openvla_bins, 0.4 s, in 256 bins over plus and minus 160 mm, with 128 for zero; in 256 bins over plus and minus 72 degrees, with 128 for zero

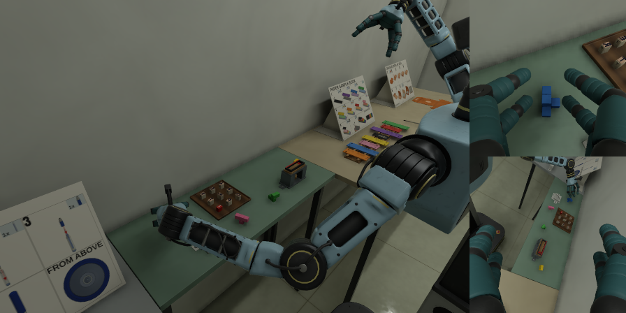R 468 -389 921, -58 81 -13, -82 -57 12, 112, tips 19 -66 131, 19 66 131, -19 66 131, -19 -66 131. L -204 177 875, -28 8 96, 95 -15 29, 36, tips 19 26 131, 19 -26 131, -19 -26 131, -19 26 131. Base. Camera 688, 2 -86 -51

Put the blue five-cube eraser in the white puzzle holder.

128 128 128 128 128 128 255 128 128 128 128 128 128 128 128 128 128 128 128 124 142 145 128 129 128 48 128 127 128 128 131 127 128 131 127 128 125 127 128 128 128
